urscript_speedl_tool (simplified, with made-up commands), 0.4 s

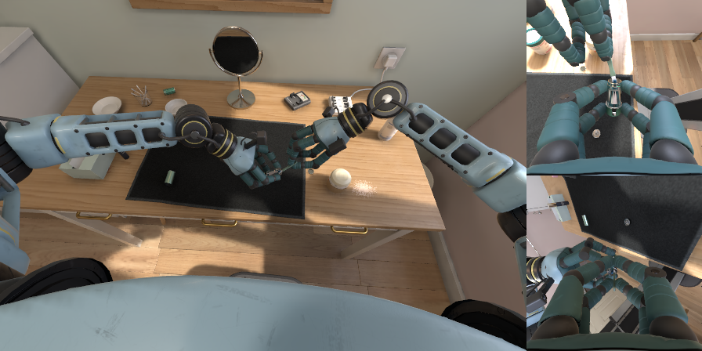R 75 432 296, -73 67 -13, 68 71 -16, 0, tips 19 -7 131, 19 6 130, -19 8 131, -19 -8 131. L 20 467 271, 70 71 -7, -9 0 -100, 14, tips 19 15 130, 19 -15 130, -19 -17 130, -19 16 130. Base. Head 6 60. Camera 618, 0 87 49, 100 0 0

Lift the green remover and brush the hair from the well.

right: speedl(in_tool([-0.033, 0.050, 0.004, 0.41, -0.01, 2.01]), a=5)
right: rq_move(255)
right: set_thumb([0.000, 0.000, 0.000])
right: set_index([0.000, 0.000, 0.000])
right: set_middle([0.000, 0.000, 0.000])
right: set_ring([0.000, 0.000, 0.000])
left: speedl(in_tool([0.001, 0.001, 0.001, 0.00, 0.00, 0.00]), a=5)
left: rq_move(255)
left: set_thumb([0.000, 0.000, 0.000])
left: set_index([0.000, 0.000, 0.000])
left: set_middle([0.000, 0.000, 0.000])
left: set_ring([0.000, 0.000, 0.000])
set_base([0.000, 0.000, 0.000])
set_head([0.00, 0.00])
